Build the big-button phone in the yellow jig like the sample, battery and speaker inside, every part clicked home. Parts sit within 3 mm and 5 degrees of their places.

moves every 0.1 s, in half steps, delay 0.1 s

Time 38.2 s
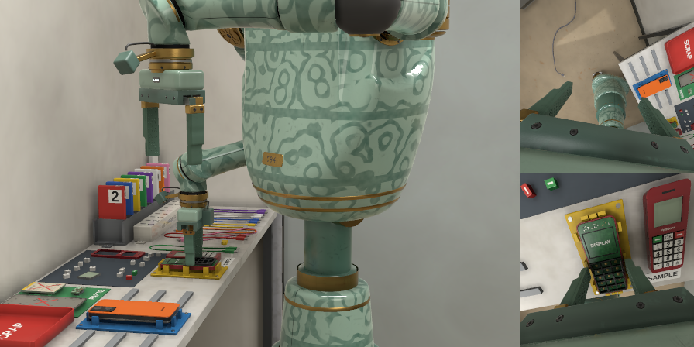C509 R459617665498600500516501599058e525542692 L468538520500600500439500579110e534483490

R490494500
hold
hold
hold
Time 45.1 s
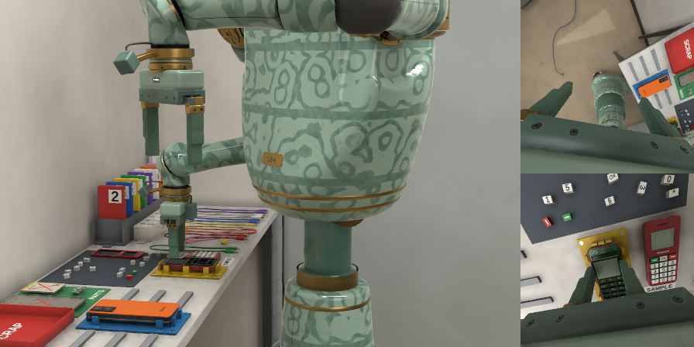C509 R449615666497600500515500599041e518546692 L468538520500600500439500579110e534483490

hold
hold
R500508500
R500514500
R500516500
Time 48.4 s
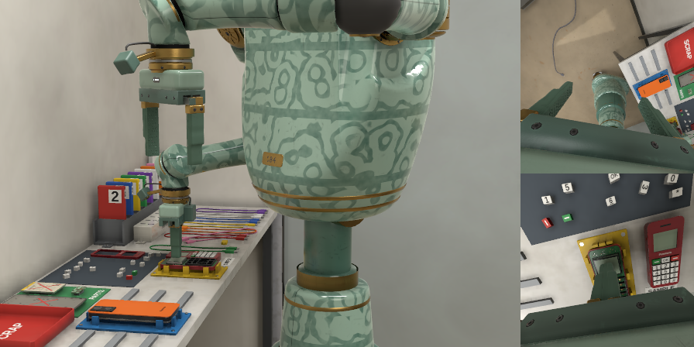C509 R449617666498600500516501599000e517546691 L468538520500600500439500579110e534483490

R500516502
R500522502
R500524500
hold
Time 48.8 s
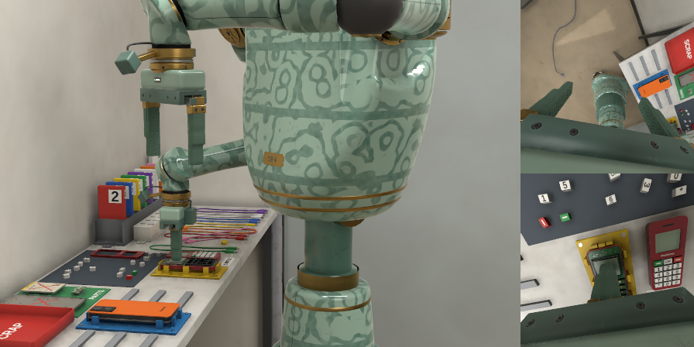C509 R449618666498600500515501599000e516547691 L469538519500600500439500579110e534483490

hold
R500506502500500500500
R496490499
R475474494
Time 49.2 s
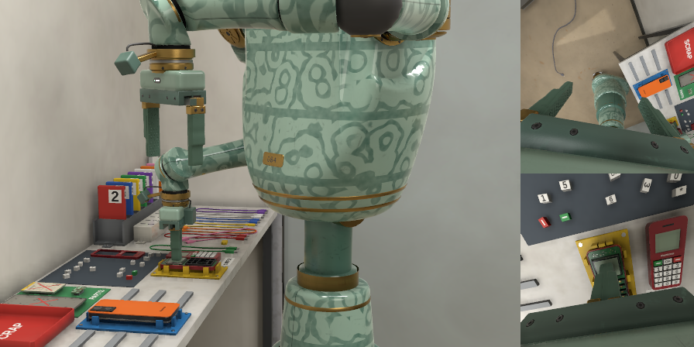C509 R449618666498600500515500599000e516547691 L468538520500600500439500579110e534483490

R448464485500500500521
R425476477
R411496473
R417526476
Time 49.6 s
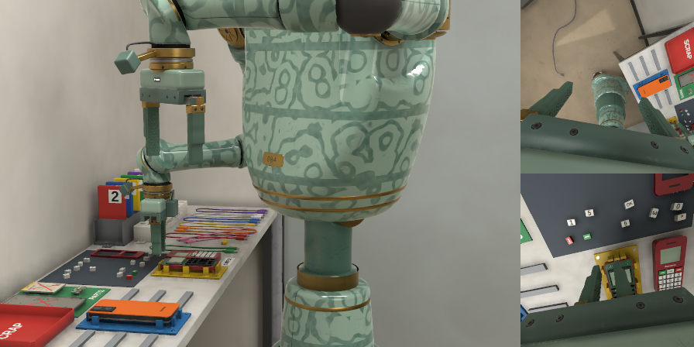C509 R437613663498600500515500599021e508550689 L468538520500600500439500579110e534483490

R434546481500498502500
R465536488
hold
hold
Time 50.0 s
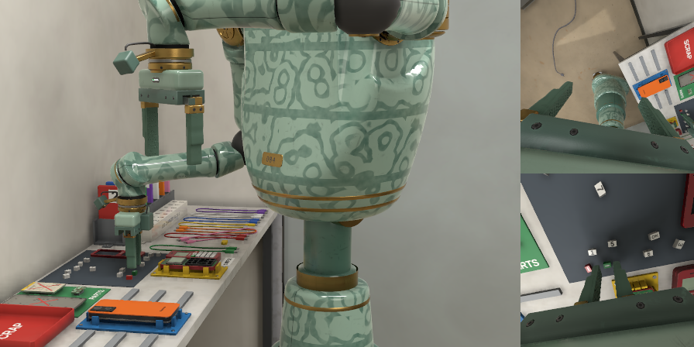C509 R425620659498600500515500599021e494554684 L468538520500600500439500579110e534483490

R502500500500500500500
hold
R500502500
R502508500
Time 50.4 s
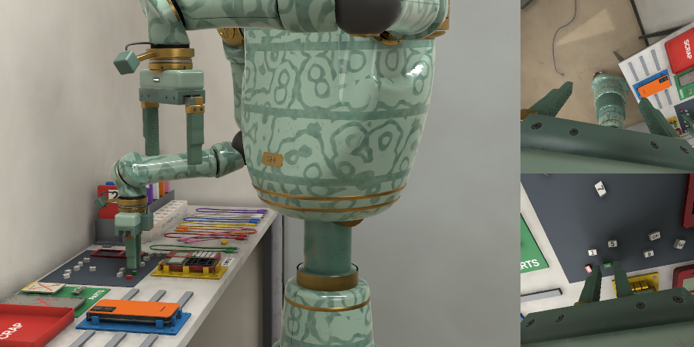C509 R425620659498600500515500599021e494554684 L468538520500600500439500579110e534483490

R502514500500498500500
R502516500
R500512500
R500506500
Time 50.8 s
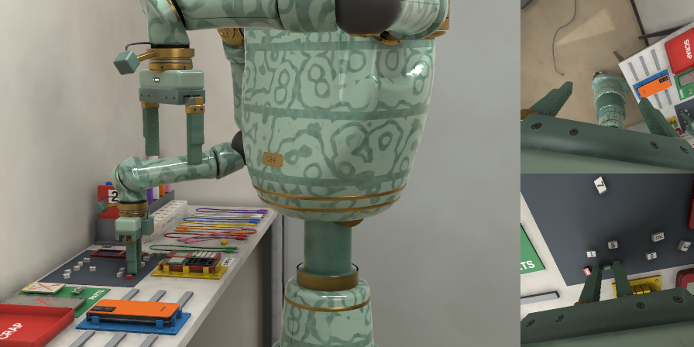C509 R425623659498600500514500599021e493554684 L468538520500600500439500579110e534483490

R500502500
hold
hold
R502500502500500500488
hold
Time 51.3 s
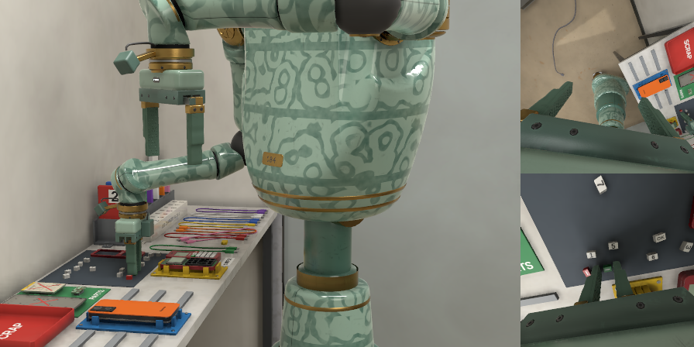C509 R425623659498600500514500599021e493554684 L468538520500600500439500579110e534483490

hold
hold
R500496500
R500486500500500500496
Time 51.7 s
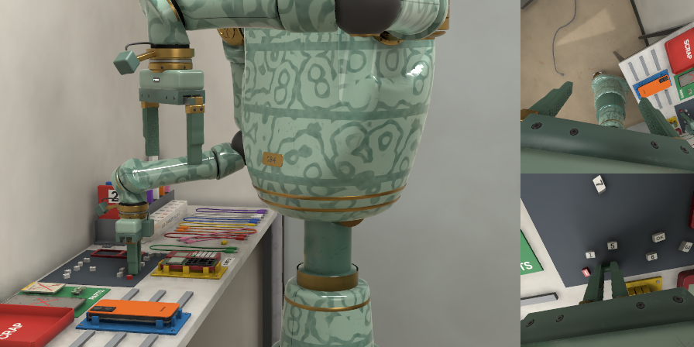C509 R426623659498600500514500599013e494554684 L468538520500600500439500579110e534483490

R502472500
R520454501
R542444501
R570458504500502500500
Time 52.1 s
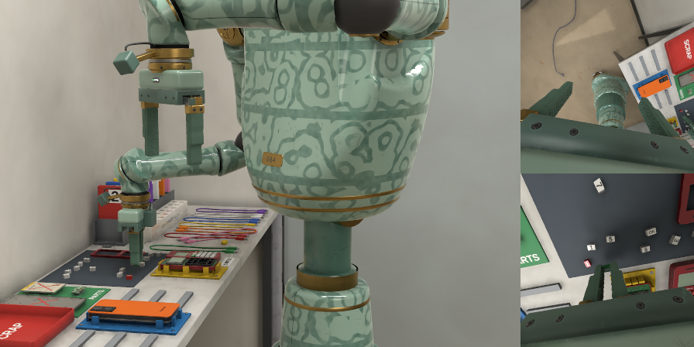C509 R430614659498600500514501599013e499553686 L468538520500600500439500579110e534483490

R588480505
R598496506
R596504506
R578510505500502498500
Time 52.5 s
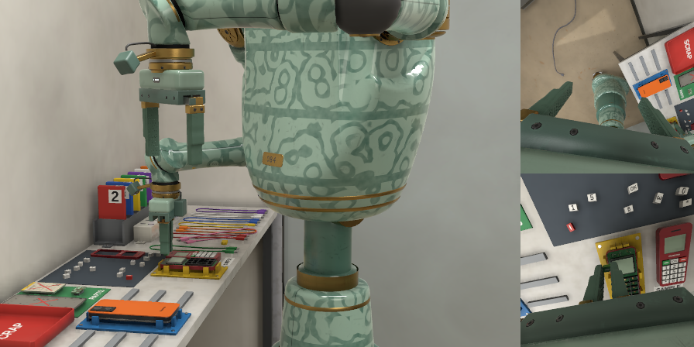C509 R447612660497600500515501599013e512549688 L468538520500600500439500579110e534483490

R556514503
R530510501
hold
hold
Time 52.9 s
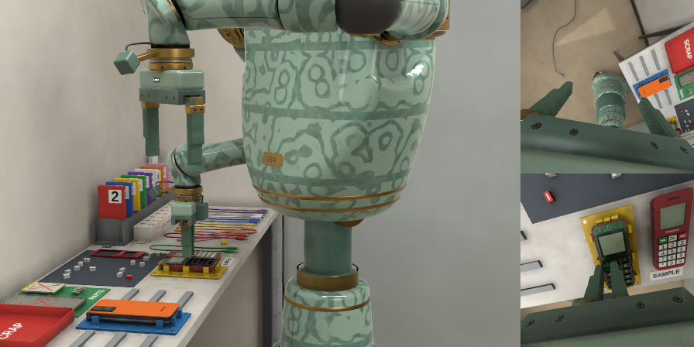C509 R457614661498600500516500599013e523544690 L468538520500600500439500579110e534483490

hold
hold
R500506502502500502500
R502514502
R502518500500500502500
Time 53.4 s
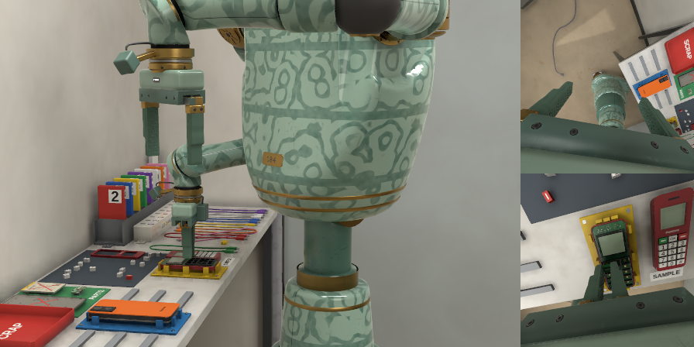C509 R457615661497600500516500599013e523544690 L468538520500600500439500579110e534483490

R502516500
hold
R500504500
hold
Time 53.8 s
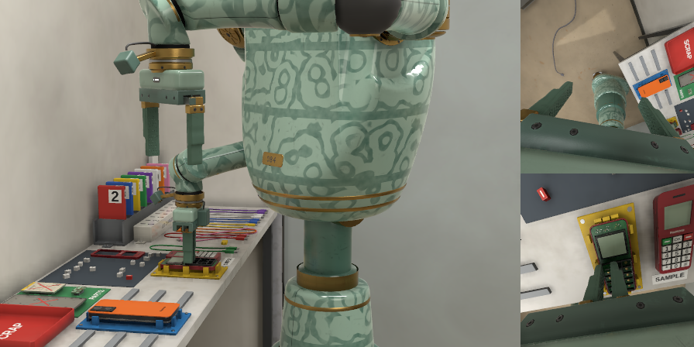C509 R457618661497600500515500599013e523544690 L468538520500600500439500579110e534483490

hold
R500502500500500500510
R500502500500500500509
hold
hold
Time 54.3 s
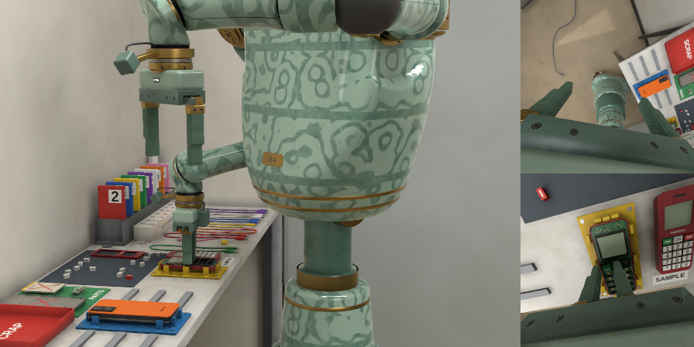C509 R457618661497600500516500599022e523544690 L468538520500600500439500579110e534483490

R500494500
R500484500
R500482500
R500488502500500498500
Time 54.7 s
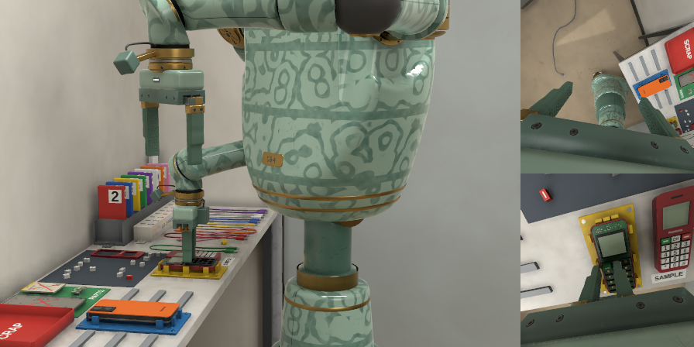C509 R457616661497600500515500599022e523544690 L468538520500600500439500579110e534483490

R498494502
hold
hold
R502500500500500500479
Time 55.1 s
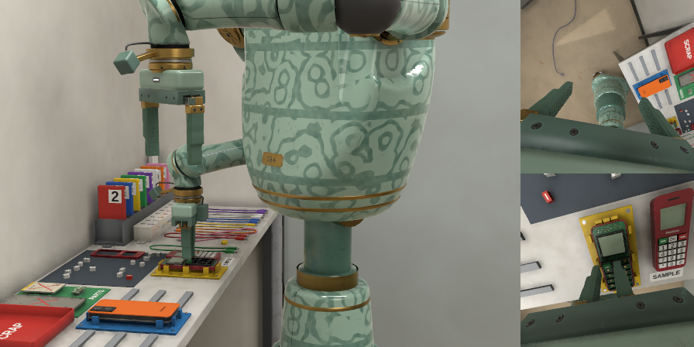C509 R457615661497600500515500599022e523544690 L468538520500600500439500579110e534483490

hold
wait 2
R500500500
R500506500
R500512500
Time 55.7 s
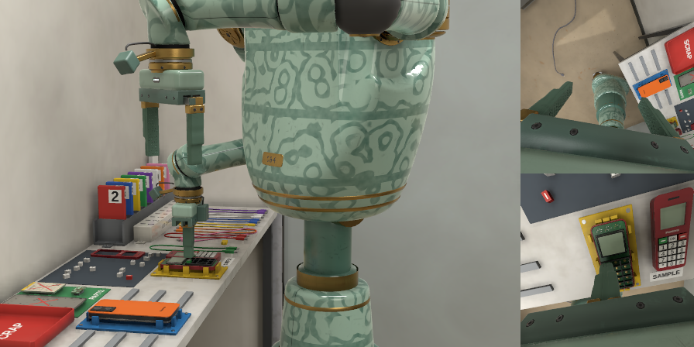C509 R457615661498600500515500599000e523544690 L468538520500600500439500579110e534483490

R500516500
R500516500
R500518500
R500520500
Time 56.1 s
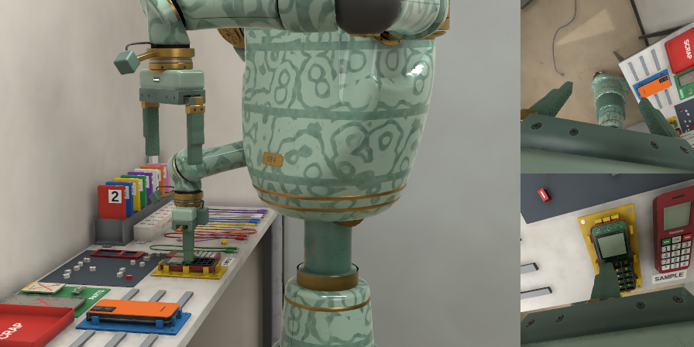C509 R457617661497600500515500599000e523545690 L468538520500600500439500579110e534483490

hold
hold
R502506500
R498492502
R484480510498498498500
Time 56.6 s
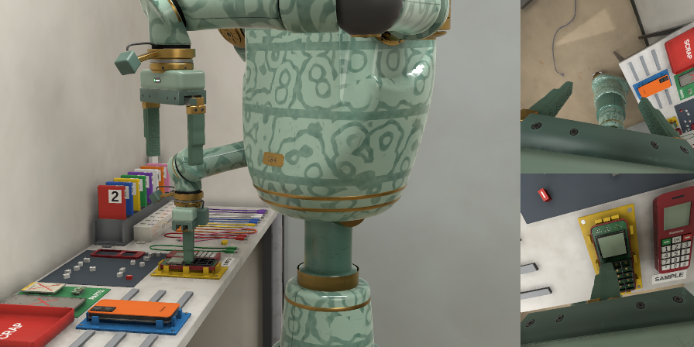C509 R457617661497600501515500599000e523545689 L468538520500600500439500579110e534483490

R466474519500496500521
R444480531500494500500
R422490542500490500500
R413496548500488500500
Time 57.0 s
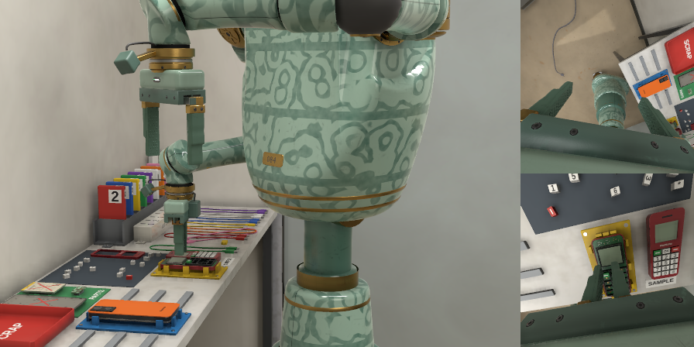C509 R448613666498600500512500599021e513547693 L468538520500600500439500579110e534483490

R411498550500490500500
R413504548500490500500
R417512547500490500500
R435528536500492502500
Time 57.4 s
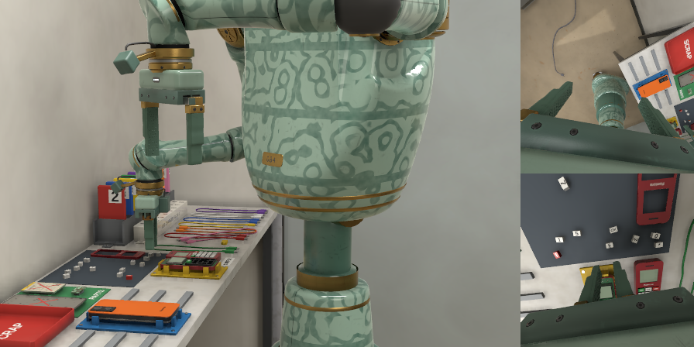C509 R429614676499600500503500600021e496547698 L468538520500600500439500579110e534483490

R458540523500494502500
R480530511
hold
R502500500
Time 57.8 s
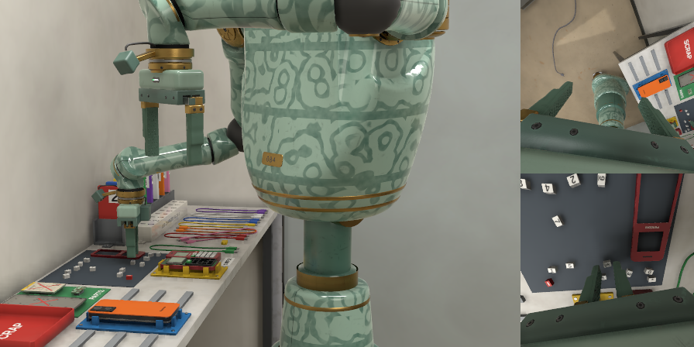C509 R420620681498600500500500600021e490548698 L468538520500600500439500579110e534483490

hold
R500502500
R500508500
R502514498
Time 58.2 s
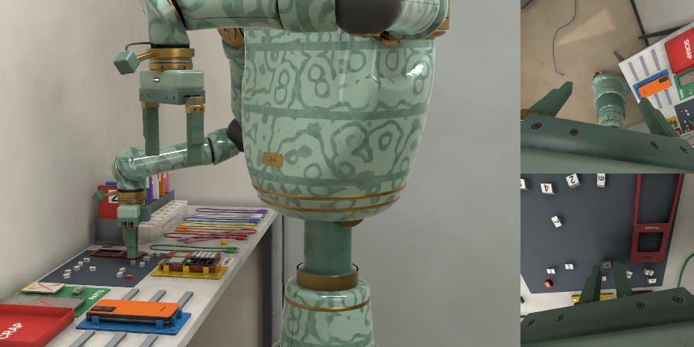C509 R421620681498600500500500600021e490548697 L468538520500600500439500579110e534483490

R502514500
R500512500
hold
R502504500500500500488
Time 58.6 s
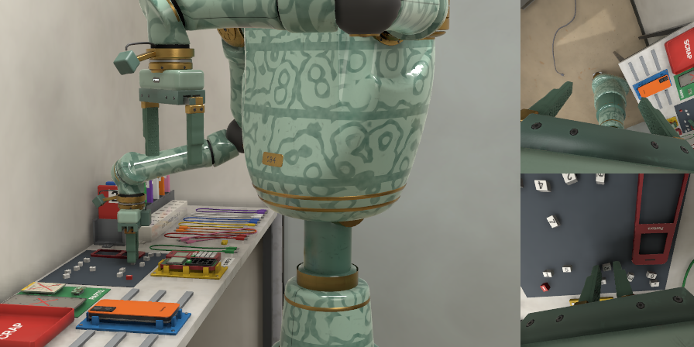C509 R421623681498600500500500600021e490549697 L468538520500600500439500579110e534483490

hold
R502500500
hold
R500498500
R500486500500500500496
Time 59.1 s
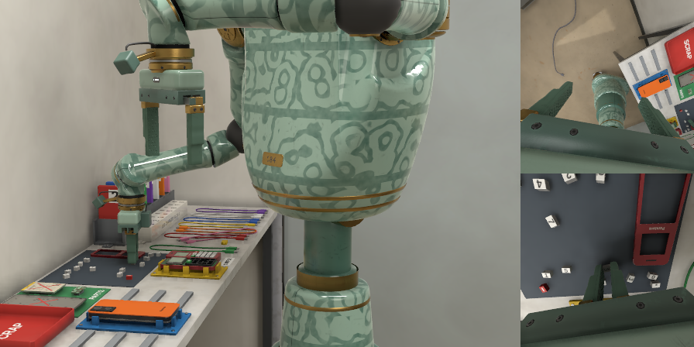C509 R421623681498600500500500600013e490549697 L468538520500600500439500579110e534483490

R504470499
R524454490500504500500
R548446480500508500500
R581460465500510500500
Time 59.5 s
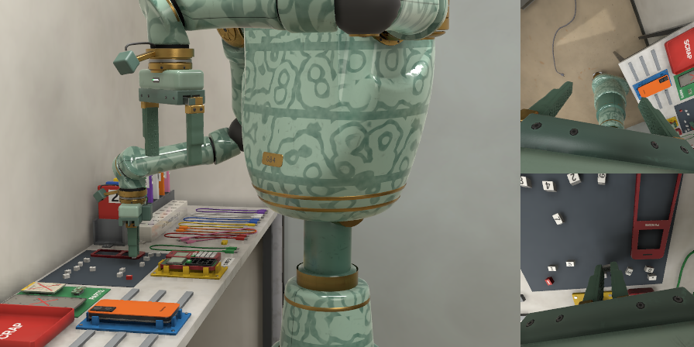C509 R423618680498600500501500600013e493548698 L468538520500600500439500579110e534483490

R603480454500512498500
R614496450500514498500
R613504452500514500500
R592510460498510500500
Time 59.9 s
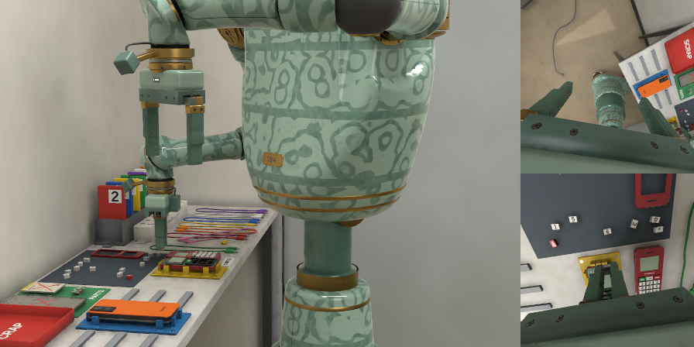C509 R443612671498600501510500600013e511545697 L468538520500600500439500579110e534483490

R565512472498508500500
R535510486
hold
hold
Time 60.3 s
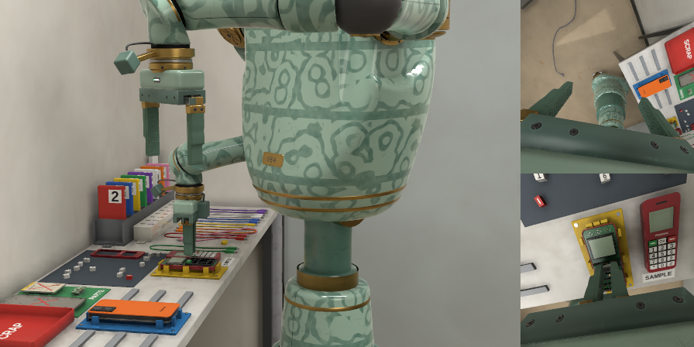C509 R457614665497600500516501599013e524542693 L468538520500600500439500579110e534483490

hold
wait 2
R500506500
R502512500
R502516500502500500500
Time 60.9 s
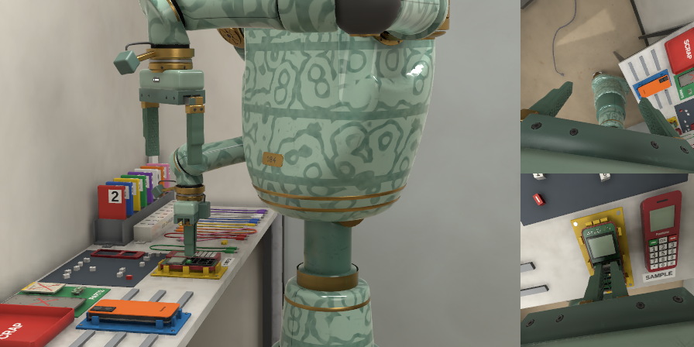C509 R457615665498600500516501599013e524542693 L468538520500600500439500579110e534483490

R500516500
R500510500
hold
hold
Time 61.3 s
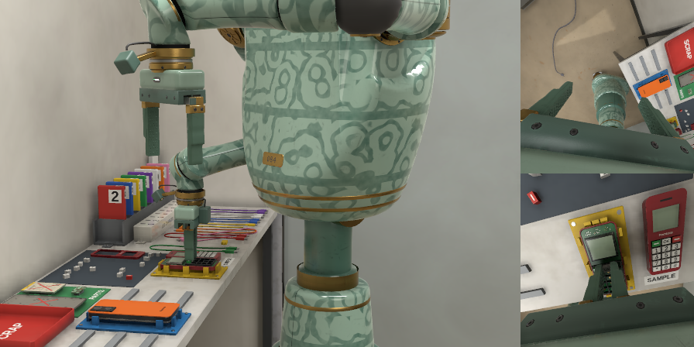C509 R457617665497600500516500599013e523543692 L468538520500600500439500579110e534483490

R502506500500500500510
R502506500500500500509
hold
hold
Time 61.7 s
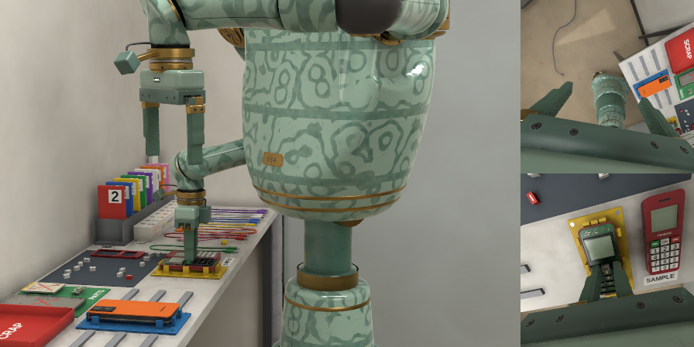C509 R458617665497600500515500599021e524543692 L468538520500600500439500579110e534483490

R501504496
R501496496
R501488496
R500488500
R500490500
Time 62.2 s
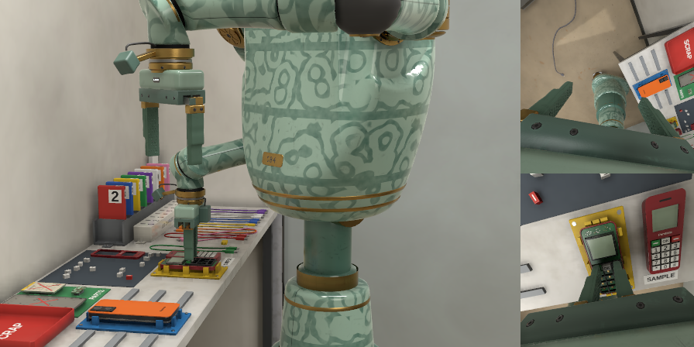C509 R458616665497600500515500599022e524543692 L468538520500600500439500579110e534483490

hold
R500498502500500498500
hold
R500500500500500500479
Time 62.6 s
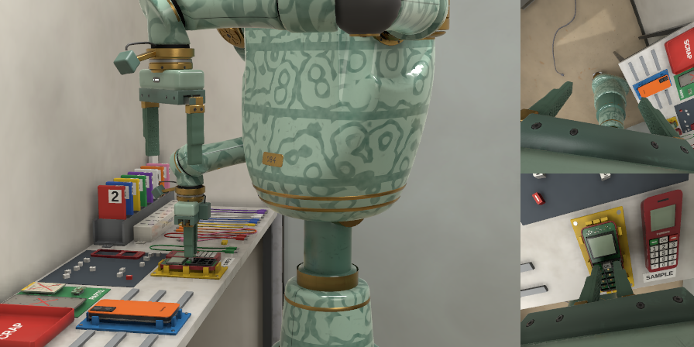C509 R458615665498600500516500599022e524543692 L468538520500600500439500579110e534483490

hold
hold
hold
R500504500
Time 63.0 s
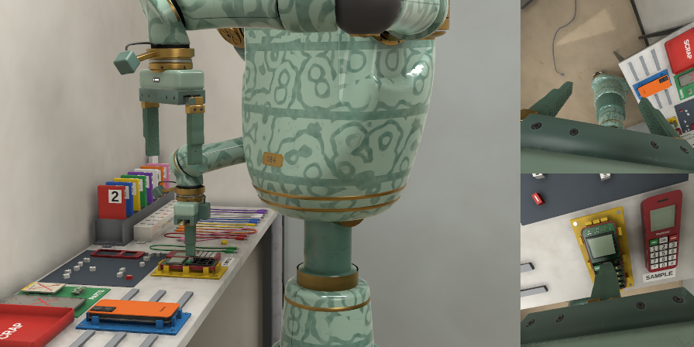C509 R457615665498600500516500599000e524543692 L468538520500600500439500579110e534483490

R500510500
R500514500
R500516500
R500516500
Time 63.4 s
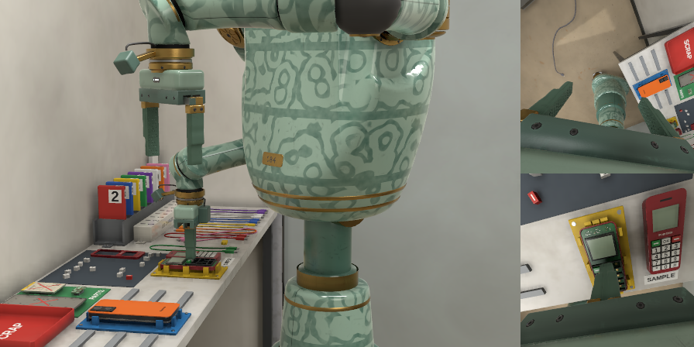C509 R457617665498600501515500599000e523543692 L468538520500600500439500579110e534483490

R500518500
R500520500
hold
hold
R500506500
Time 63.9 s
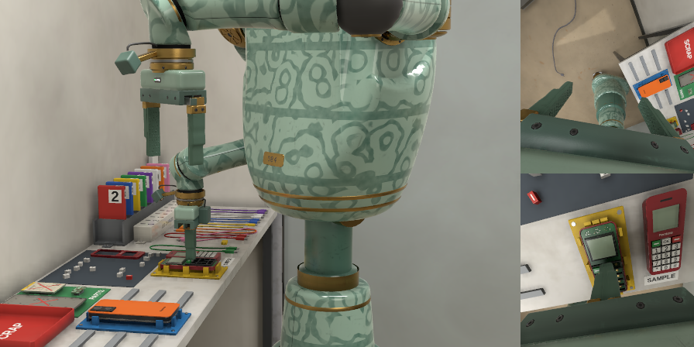C509 R457617665497600501515500599000e523543692 L469538519500600500439500579110e534483490

R496492499
R477480490498496500500
R455472480500492500517
R426480468500488500500
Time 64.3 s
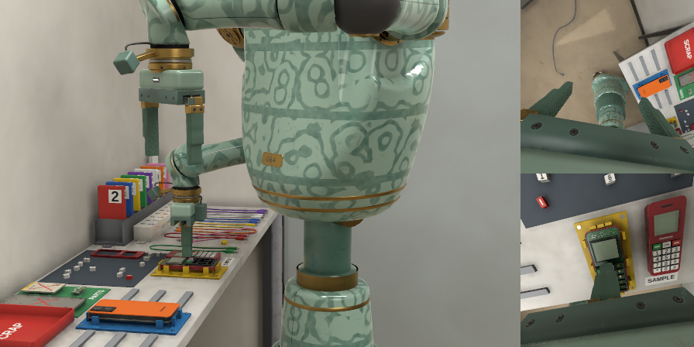C509 R453614663498600500513500599000e519545691 L468538520500600500439500579110e534483490

R405490460500484500500
R396500456500482500500
R398508457500482500500
R416528466500486500500
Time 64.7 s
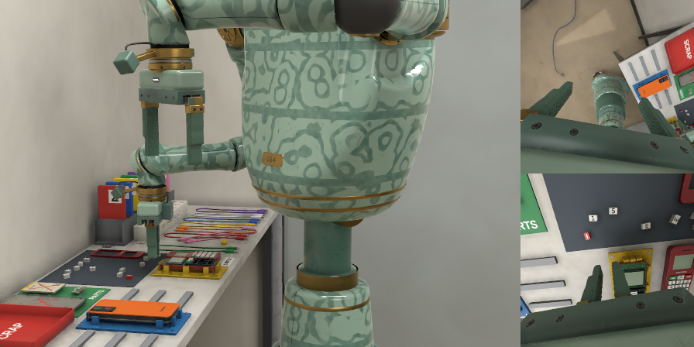C509 R432614654498600501500499600017e498554685 L468538520500600500439500579110e534483490

R441544476500490500500
R472532487500494502500
R492512497
hold
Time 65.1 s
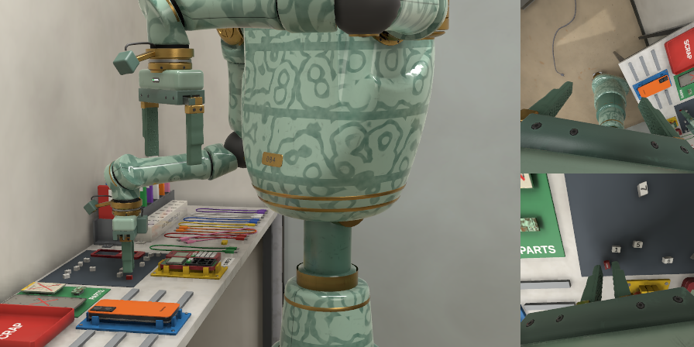C509 R424620651498600501495499600017e490555682 L468538520500600500439500579110e534483490

R502500500
R500500500
R500508500
R502514500
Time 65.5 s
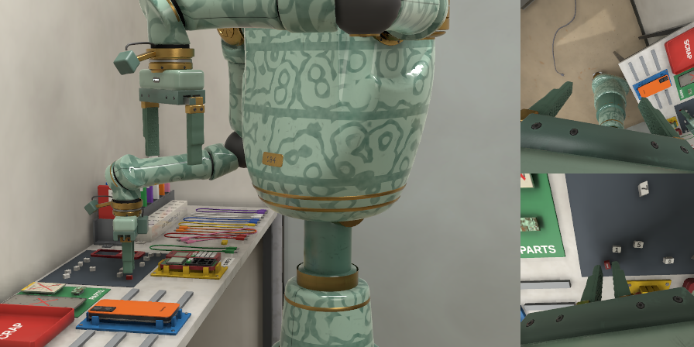C509 R424620651498600501495499600017e490555682 L468538520500600500439500579110e534483490

R502514500
R502510500
R500506500
R500504500498500500490
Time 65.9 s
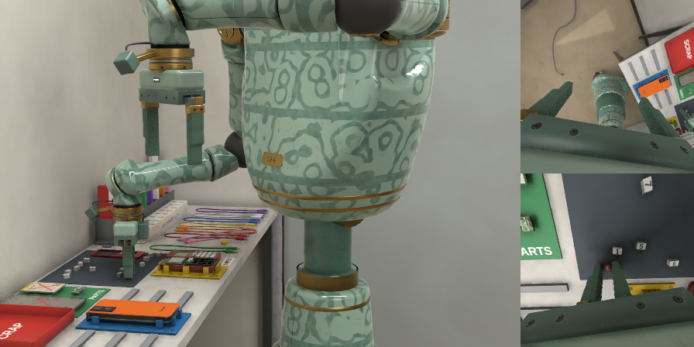C509 R424623651498600501495499600017e490555682 L468538520500600500439500579110e534483490

hold
hold
hold
R502498502500500500497
R502486502500500500504
